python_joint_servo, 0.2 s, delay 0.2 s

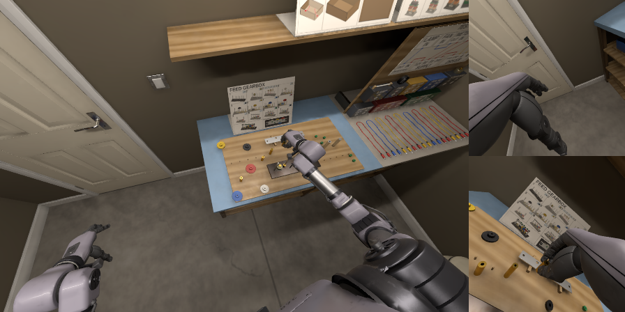R joints -11 37 101 9 -42 33, 482 -495 152, 24 -9 -97, 94 -25 25, 7, tips 19 39 125, 22 63 127, 5 60 126, -15 91 122, -34 75 109. L joints -9 36 122 26 -72 19, 440 389 207, 0 0 -100, -100 0 0, 96, tips 15 12 123, 26 -105 124, 5 -106 125, -16 -106 122, -40 -102 103. Torso joints 797. Base. Head -29 62. Camera 216 -31 871, 41 -23 -88, -49 -87 0
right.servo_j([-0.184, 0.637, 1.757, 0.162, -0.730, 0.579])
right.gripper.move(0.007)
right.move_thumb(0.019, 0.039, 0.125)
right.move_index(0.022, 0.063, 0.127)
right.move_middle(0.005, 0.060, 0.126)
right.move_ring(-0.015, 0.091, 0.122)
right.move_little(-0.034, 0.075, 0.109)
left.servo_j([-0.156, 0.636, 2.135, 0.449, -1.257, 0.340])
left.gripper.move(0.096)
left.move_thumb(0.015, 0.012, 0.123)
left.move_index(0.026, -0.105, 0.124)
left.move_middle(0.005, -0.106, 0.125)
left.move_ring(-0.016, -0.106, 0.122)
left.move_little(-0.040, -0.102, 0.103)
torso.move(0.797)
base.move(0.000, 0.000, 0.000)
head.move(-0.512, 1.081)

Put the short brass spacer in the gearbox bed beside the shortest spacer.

right.servo_j([-0.183, 0.638, 1.757, 0.162, -0.731, 0.578])
right.gripper.move(0.000)
right.move_thumb(0.019, 0.046, 0.123)
right.move_index(0.022, 0.060, 0.126)
right.move_middle(0.005, 0.056, 0.125)
right.move_ring(-0.015, 0.092, 0.122)
left.servo_j([-0.155, 0.634, 2.134, 0.448, -1.258, 0.339])
base.move(-0.057, -0.001, 0.002)
head.move(-0.510, 1.079)
